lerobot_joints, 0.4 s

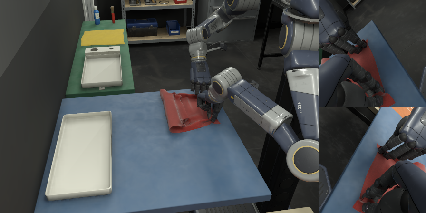R joints 87 54 -124 130 65 -62 -40, 234 -96 16, 0 0 -100, 4 100 0, 0, tips 15 35 126, 24 48 125, 7 49 126, -10 40 66, -21 39 60. L joints 74 44 -122 128 53 -65 -27, 233 40 16, 1 -1 -100, -3 100 -1, 0, tips 16 -35 126, 24 -48 125, 7 -48 126, -10 -40 66, -22 -39 59. Torso joints 607. Base. Camera 518 852 630, -10 -82 -56, -99 12 0
{"right_j1.pos": 86.7, "right_j2.pos": 53.8, "right_j3.pos": -124.0, "right_j4.pos": 129.7, "right_j5.pos": 64.6, "right_j6.pos": -61.7, "right_j7.pos": -39.8, "right_grip.pos": 0, "right_thumb_x.pos": 15.3, "right_thumb_y.pos": 34.9, "right_thumb_z.pos": 125.7, "right_index_x.pos": 23.6, "right_index_y.pos": 48.1, "right_index_z.pos": 125.0, "right_middle_x.pos": 7.0, "right_middle_y.pos": 48.7, "right_middle_z.pos": 126.2, "right_ring_x.pos": -10.0, "right_ring_y.pos": 40.4, "right_ring_z.pos": 66.2, "right_little_x.pos": -20.9, "right_little_y.pos": 39.1, "right_little_z.pos": 59.7, "left_j1.pos": 74.5, "left_j2.pos": 43.9, "left_j3.pos": -122.0, "left_j4.pos": 128.4, "left_j5.pos": 52.8, "left_j6.pos": -65.2, "left_j7.pos": -27.4, "left_grip.pos": 0, "left_thumb_x.pos": 15.6, "left_thumb_y.pos": -35.3, "left_thumb_z.pos": 125.5, "left_index_x.pos": 24.1, "left_index_y.pos": -48.3, "left_index_z.pos": 125.1, "left_middle_x.pos": 6.7, "left_middle_y.pos": -48.3, "left_middle_z.pos": 126.3, "left_ring_x.pos": -9.8, "left_ring_y.pos": -40.0, "left_ring_z.pos": 66.3, "left_little_x.pos": -21.7, "left_little_y.pos": -39.1, "left_little_z.pos": 59.2, "t1.pos": 606.5, "forward.pos": 0.0, "left.pos": 0.0, "turn_left.pos": 0.0}

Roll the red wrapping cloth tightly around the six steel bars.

{"right_j1.pos": 83.6, "right_j2.pos": 54.2, "right_j3.pos": -117.6, "right_j4.pos": 130.2, "right_j5.pos": 68.1, "right_j6.pos": -64.9, "right_j7.pos": -38.3, "right_grip.pos": 0, "right_thumb_x.pos": 17.0, "right_thumb_y.pos": 58.9, "right_thumb_z.pos": 116.8, "right_index_x.pos": 21.0, "right_index_y.pos": 39.0, "right_index_z.pos": 121.3, "right_middle_x.pos": 5.3, "right_middle_y.pos": 38.4, "right_middle_z.pos": 120.2, "right_ring_x.pos": -10.0, "right_ring_y.pos": 40.4, "right_ring_z.pos": 63.2, "right_little_x.pos": -20.9, "right_little_y.pos": 39.1, "right_little_z.pos": 57.7, "left_j1.pos": 70.8, "left_j2.pos": 43.8, "left_j3.pos": -114.7, "left_j4.pos": 129.0, "left_j5.pos": 56.2, "left_j6.pos": -69.3, "left_j7.pos": -26.7, "left_grip.pos": 0, "left_thumb_x.pos": 16.3, "left_thumb_y.pos": -55.1, "left_thumb_z.pos": 118.8, "left_index_x.pos": 21.4, "left_index_y.pos": -42.2, "left_index_z.pos": 122.1, "left_middle_x.pos": 4.9, "left_middle_y.pos": -40.2, "left_middle_z.pos": 120.9, "left_ring_x.pos": -9.8, "left_ring_y.pos": -40.0, "left_ring_z.pos": 64.3, "left_little_x.pos": -21.3, "left_little_y.pos": -39.6, "left_little_z.pos": 58.4, "t1.pos": 606.1, "forward.pos": 0.0, "left.pos": 0.0, "turn_left.pos": 0.0}
